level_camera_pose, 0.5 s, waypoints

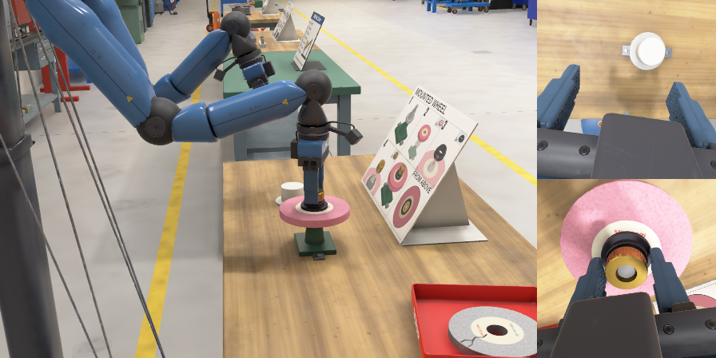R 80 475 1276, -1 100 0, 25 0 97, 49. L -5 367 1616, 37 93 -7, -6 -6 -100, 94. Base. Camera 597, -1 33 95, 100 3 0
R520619569499600500525500597049 L499592654537593493494494400094 B500500500

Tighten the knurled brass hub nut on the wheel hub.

R520619569499600500523500597009
